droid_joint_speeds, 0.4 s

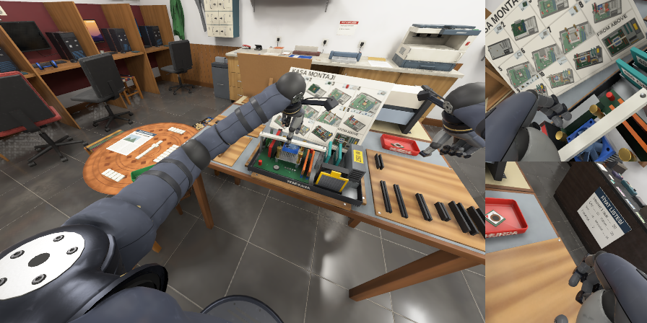R joints 98 24 -95 42 -119 84 -106, 747 -343 921, 0 1 -100, 56 -83 0, 25, tips 17 19 106, 16 75 108, 6 44 74, -10 40 66, -21 39 60. L joints 72 18 -48 84 38 -96 40, 659 92 929, 1 0 -100, -100 5 -1, 60, tips 15 -9 124, 24 -84 125, 6 -84 126, -10 -40 66, -21 -39 59. Torso joints 545. Base. Camera 125 36 1262, 66 32 -68, 44 -90 0

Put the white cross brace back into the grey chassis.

[0.00, 0.00, 0.00, 0.00, 0.00, 0.00, 0.00, 0.74, 0.000, 0.000, 0.000, 0.000, 0.000, 0.000, 0.000, 0.000, 0.000, 0.000, 0.000, 0.000, 0.000, 0.000, 0.000, 0.09, 0.13, 0.14, 0.29, 0.15, -0.31, 0.03, 0.37, 0.000, 0.000, 0.000, 0.000, 0.000, 0.000, 0.000, 0.000, 0.000, 0.000, 0.000, 0.000, 0.000, 0.000, 0.000, 0.000, 0.000, 0.000, 0.000]
